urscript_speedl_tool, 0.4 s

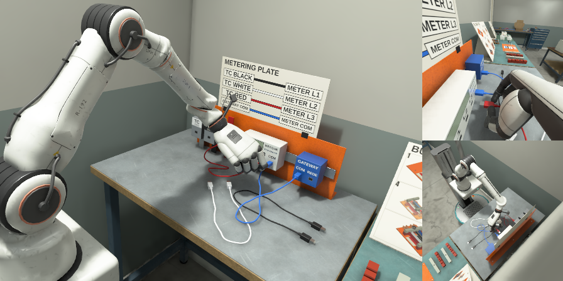R 190 523 931, 39 87 30, 61 0 -79, 2, tips 25 49 155, 26 81 157, 9 64 89, -14 61 79, -31 60 72. Base. Camera 596, 3 42 91, 100 -8 0

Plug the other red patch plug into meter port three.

speedl(in_tool([-0.003, -0.005, -0.001, 0.00, 0.00, 0.00]), a=5)
rq_move(255)
set_thumb([0.000, 0.000, 0.000])
set_index([0.000, 0.000, 0.000])
set_middle([0.000, 0.000, 0.000])
set_ring([0.000, 0.000, 0.000])
set_little([0.000, 0.000, 0.000])
set_base([0.000, 0.000, 0.000])
